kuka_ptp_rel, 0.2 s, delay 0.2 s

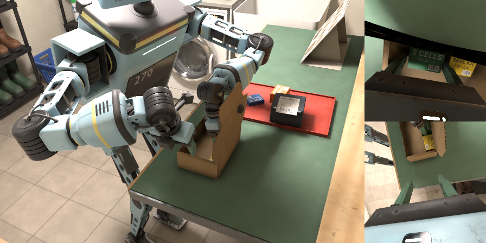R joints 107 62 -71 107 112 -90 -57, 451 -262 1036, -10 41 -91, 97 22 0, 65. L joints 101 14 -97 109 61 -90 111, 420 13 851, 24 6 -97, 23 -97 0, 87. Torso joints 434. Base. Camera 942 -813 1662, -53 61 -59, 78 63 -5

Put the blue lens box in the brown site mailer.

R: PTP_REL {A1 0.08, A2 -0.09, A3 0.01, A4 0.01, A5 -0.01, A6 -0.04, A7 0.12}
L: PTP_REL {A1 3.71, A2 2.02, A3 2.97, A4 4.94, A5 4.75, A6 -2.99, A7 1.05}
